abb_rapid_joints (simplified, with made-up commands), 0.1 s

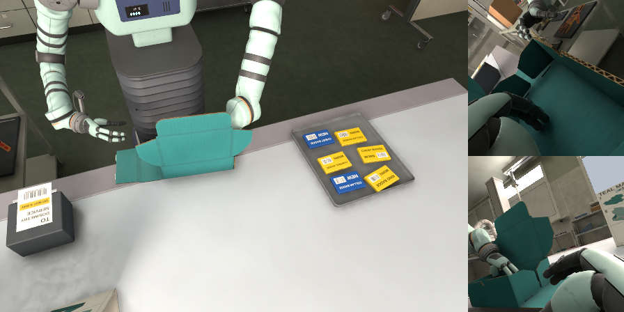R joints -12 24 0 115 124 -48 -11, 377 -175 819, 14 96 -25, 94 -5 34, 71, tips 13 -4 104, 18 80 105, 4 81 105. L joints 112 32 -136 76 6 37 58, 539 46 794, 7 -2 -100, 14 99 -1, 66, tips 13 0 104, 18 -78 105, 3 -79 105. Torso joints 194. Base. Camera 1071 -91 1541, -55 23 -81, 34 94 3
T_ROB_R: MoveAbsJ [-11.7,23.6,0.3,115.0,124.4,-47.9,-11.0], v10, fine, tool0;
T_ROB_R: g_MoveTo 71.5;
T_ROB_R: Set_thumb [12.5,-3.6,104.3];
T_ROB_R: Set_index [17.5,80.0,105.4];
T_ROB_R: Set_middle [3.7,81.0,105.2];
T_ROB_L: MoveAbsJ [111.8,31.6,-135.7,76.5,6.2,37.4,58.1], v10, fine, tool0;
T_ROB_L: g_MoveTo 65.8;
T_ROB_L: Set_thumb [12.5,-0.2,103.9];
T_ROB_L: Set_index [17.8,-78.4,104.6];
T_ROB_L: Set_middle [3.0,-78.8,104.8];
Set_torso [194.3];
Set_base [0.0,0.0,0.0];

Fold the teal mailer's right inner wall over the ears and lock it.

T_ROB_R: MoveAbsJ [-11.2,21.1,3.5,113.2,126.9,-54.6,-22.6], v150, fine, tool0;
T_ROB_R: g_MoveTo 62.3;
T_ROB_R: Set_thumb [12.7,2.1,104.4];
T_ROB_R: Set_index [17.6,76.5,105.2];
T_ROB_R: Set_middle [3.7,78.2,105.2];
T_ROB_L: MoveAbsJ [111.1,31.4,-135.6,76.0,6.2,37.3,57.9], v30, fine, tool0;
T_ROB_L: g_MoveTo 65.4;
T_ROB_L: Set_thumb [13.6,-1.3,104.1];
T_ROB_L: Set_index [17.8,-79.4,105.5];
T_ROB_L: Set_middle [2.6,-79.2,105.3];
Set_base [-0.1,0.1,0.0];
